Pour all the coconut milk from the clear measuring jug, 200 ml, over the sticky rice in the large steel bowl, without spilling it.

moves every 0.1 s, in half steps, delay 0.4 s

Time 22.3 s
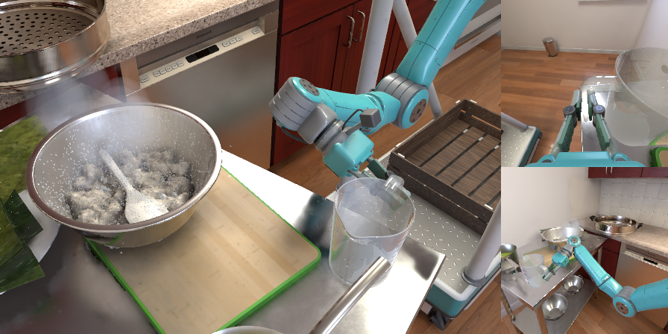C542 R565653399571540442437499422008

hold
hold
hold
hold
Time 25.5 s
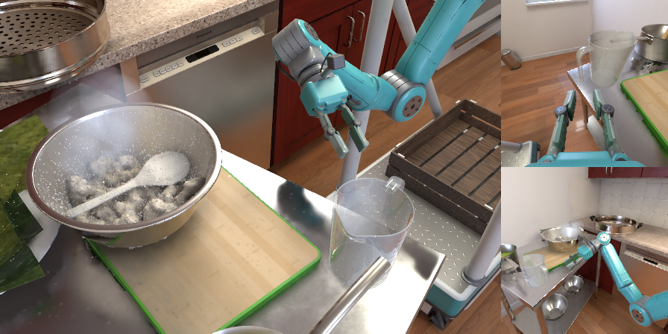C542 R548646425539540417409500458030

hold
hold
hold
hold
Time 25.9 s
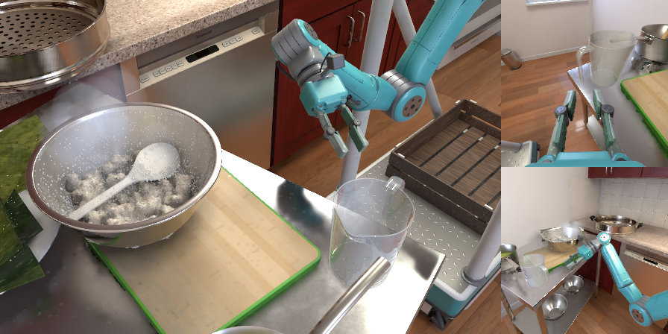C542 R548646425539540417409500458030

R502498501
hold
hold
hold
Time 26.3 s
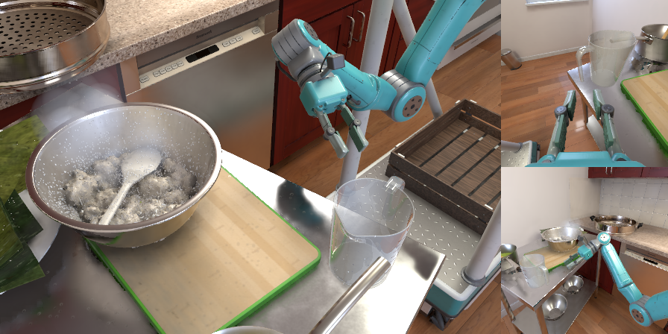C542 R548646425539540417409500458030

hold
hold
hold
hold
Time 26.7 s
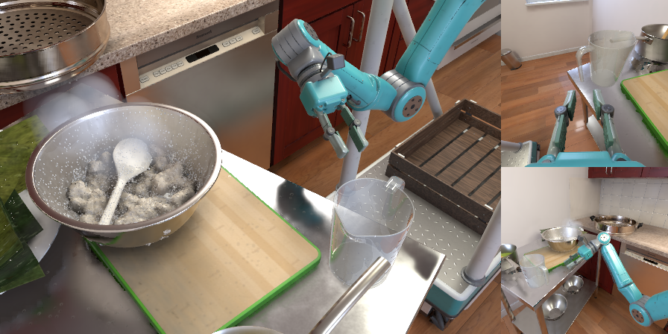C542 R548647425539540417409500458030

hold
hold
hold
hold
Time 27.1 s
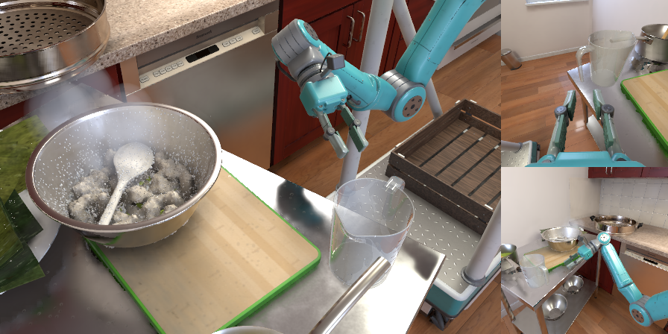C542 R548647425539540417409500458030

hold
hold
hold
hold
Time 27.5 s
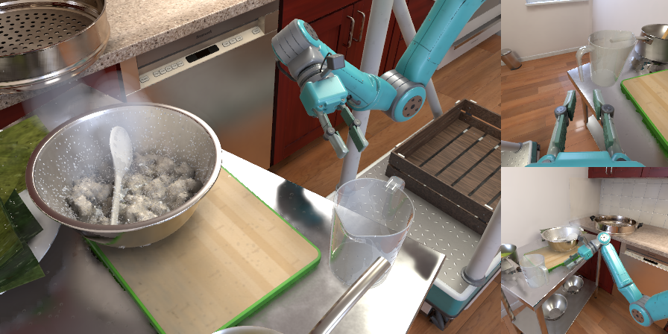C542 R548647425539540417409500458030

done
